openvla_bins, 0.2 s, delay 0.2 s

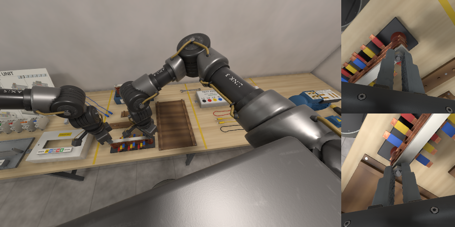R -117 117 601, 0 60 80, -83 -45 34, 12. L -315 138 585, 0 60 80, -67 -59 45, 12. Base. Camera 644, 0 -60 -80

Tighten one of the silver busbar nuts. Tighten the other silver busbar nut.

129 128 128 128 177 193 0 128 128 128 128 177 193 0 128 128 128
